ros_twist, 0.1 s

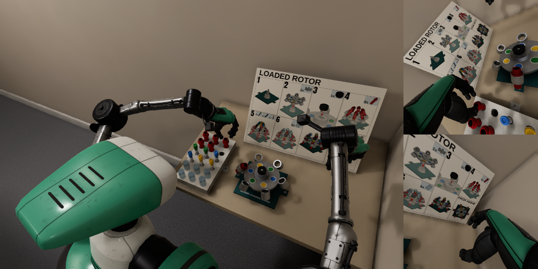R 648 -353 147, 0 -1 -100, 98 -19 0, 59, tips 15 10 124, 24 83 126, 6 84 125, -10 40 66, -21 39 59. L 599 17 80, 0 5 -100, -84 54 3, 21, tips 14 -29 124, 24 -64 125, 6 -65 125, -10 -40 66, -21 -39 59. Base. Camera 85 -391 806, 47 49 -73, 62 -78 -12

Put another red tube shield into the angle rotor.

right_twist: {linear: {x: 0.000, y: 0.000, z: 0.000}, angular: {x: 0.00, y: 0.00, z: 0.00}}
right_gripper: {position: 0.059}
right_thumb: {thumb_x: 0.000, thumb_y: 0.000, thumb_z: 0.000}
right_index: {index_x: 0.000, index_y: 0.000, index_z: 0.000}
right_middle: {middle_x: 0.000, middle_y: 0.000, middle_z: 0.000}
right_ring: {ring_x: 0.000, ring_y: 0.000, ring_z: 0.000}
right_little: {little_x: 0.000, little_y: 0.000, little_z: 0.000}
left_twist: {linear: {x: 0.007, y: 0.016, z: -0.042}, angular: {x: -0.11, y: 0.03, z: -0.06}}
left_gripper: {position: 0.020}
left_thumb: {thumb_x: 0.000, thumb_y: 0.000, thumb_z: 0.000}
left_index: {index_x: 0.000, index_y: 0.000, index_z: 0.000}
left_middle: {middle_x: 0.000, middle_y: 0.000, middle_z: 0.000}
left_ring: {ring_x: 0.000, ring_y: 0.000, ring_z: 0.000}
left_little: {little_x: 0.000, little_y: 0.000, little_z: 0.000}
cmd_vel: {linear: {x: 0.000, y: 0.000}, angular: {z: 0.00}}
